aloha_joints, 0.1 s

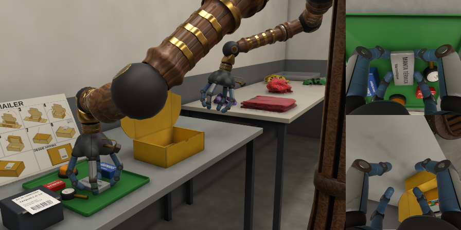R joints 77 80 -116 122 69 -57 -41, 543 -301 944, 17 26 -95, -5 97 26, 84, tips 0 -52 179, 52 0 179, 0 52 179, -52 0 179. L joints 74 54 -104 96 52 -82 -14, 590 402 804, 0 0 -100, -73 69 0, 74, tips 0 47 177, 49 -5 177, 4 -46 177, -46 5 177. Torso joints 458. Base. Camera -190 1010 1255, 58 -78 -23, -80 -60 -2
[1.291, 0.940, -1.808, 1.677, 0.912, -1.440, -0.249, 0.38, 0.000, 0.047, 0.177, 0.049, -0.005, 0.177, 0.004, -0.046, 0.177, -0.046, 0.005, 0.177, 1.339, 1.391, -2.020, 2.135, 1.205, -0.988, -0.720, 0.43, 0.000, -0.052, 0.179, 0.052, 0.000, 0.179, 0.000, 0.052, 0.179, -0.052, 0.000, 0.179, 0.458, 0.000, 0.000, 0.000]

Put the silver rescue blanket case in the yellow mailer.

[1.291, 0.940, -1.808, 1.677, 0.912, -1.440, -0.249, 0.30, 0.000, 0.036, 0.173, 0.029, 0.005, 0.171, -0.003, -0.031, 0.173, -0.031, -0.005, 0.173, 1.339, 1.391, -2.020, 2.135, 1.204, -0.988, -0.720, 0.43, 0.000, -0.052, 0.179, 0.052, 0.000, 0.179, 0.000, 0.051, 0.179, -0.052, 0.000, 0.179, 0.458, 0.000, 0.000, 0.000]
